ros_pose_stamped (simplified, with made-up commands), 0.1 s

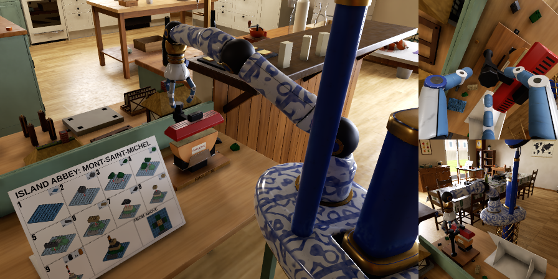R 598 285 1049, 0 -1 -100, -92 -39 0, 66, tips 0 -41 147, 36 20 146, -35 21 147. Base. Camera -546 583 1573, 81 -30 -51, -34 -94 2
pose: {position: {x: 0.5975, y: 0.2848, z: 1.0486}, orientation: {x: 0.833, y: -0.553, z: 0.005, w: 0.003}}
gripper: {position: 0.0658}
thumb: {thumb_x: 0.0000, thumb_y: -0.0409, thumb_z: 0.1466}
index: {index_x: 0.0356, index_y: 0.0201, index_z: 0.1465}
middle: {middle_x: -0.0354, middle_y: 0.0207, middle_z: 0.1468}
base: {forward: 0.0000, left: 0.0000, turn_left: 0.000}

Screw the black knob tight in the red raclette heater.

pose: {position: {x: 0.5938, y: 0.2828, z: 1.0793}, orientation: {x: 0.858, y: -0.513, z: 0.005, w: 0.002}}
thumb: {thumb_x: 0.0000, thumb_y: -0.0409, thumb_z: 0.1459}
index: {index_x: 0.0354, index_y: 0.0201, index_z: 0.1466}
middle: {middle_x: -0.0353, middle_y: 0.0205, middle_z: 0.1469}
base: {forward: 0.0001, left: 0.0000, turn_left: 0.000}
